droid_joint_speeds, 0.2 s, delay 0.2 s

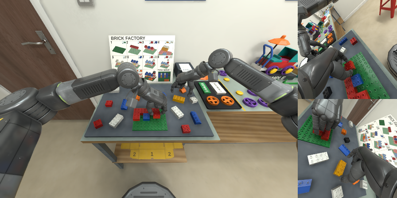R joints 96 45 -73 85 103 -70 -31, 582 -172 75, 0 0 -100, 37 93 0, 48, tips 15 3 124, 15 89 125, 6 44 74, -10 41 66, -21 39 60. L joints 97 26 -79 102 97 -64 -15, 457 -37 60, 0 0 -100, -2 100 0, 15, tips 15 -27 124, 15 -68 125, 7 -45 63, -10 -43 56, -22 -42 51. Torso joints 157. Base. Head 0 34. Camera 185 -1 435, 70 0 -72, 0 -100 0

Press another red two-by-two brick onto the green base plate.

[0.00, 0.00, 0.00, 0.00, 0.00, 0.00, 0.00, 0.50, 0.000, 0.000, 0.000, 0.000, 0.000, 0.000, 0.000, 0.000, 0.000, 0.000, 0.000, 0.000, 0.000, 0.000, 0.000, -0.05, 0.01, -0.02, 0.01, -0.05, 0.04, -0.02, 1.00, 0.000, 0.000, 0.000, 0.000, 0.000, 0.000, 0.000, 0.000, 0.000, 0.000, 0.000, 0.000, 0.000, 0.000, 0.000, 0.000, 0.000, 0.000, 0.00, 0.00, 0.00]
